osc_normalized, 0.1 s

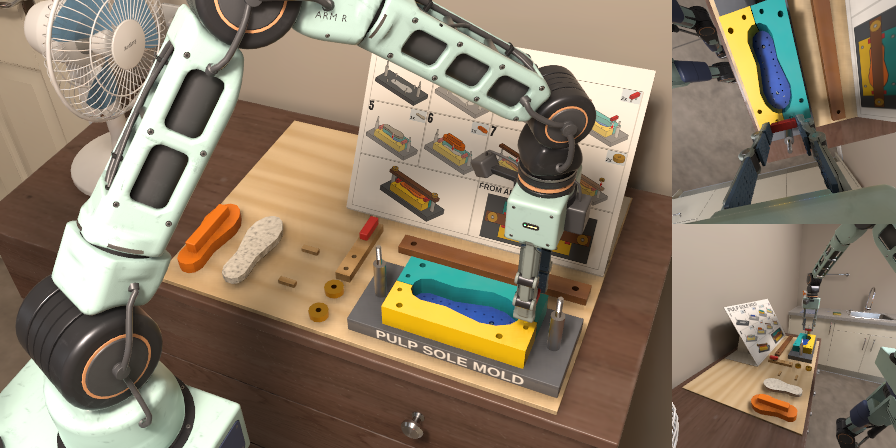R 407 -349 125, 0 0 -100, 100 -4 0, 43. Base. Camera -317 -475 896, 65 36 -67, 42 -90 -8

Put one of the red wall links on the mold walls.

[-0.002, -0.004, -0.013, 0.006, 0.002, 0.007, 0.51, 0.000, 0.000, 0.000]
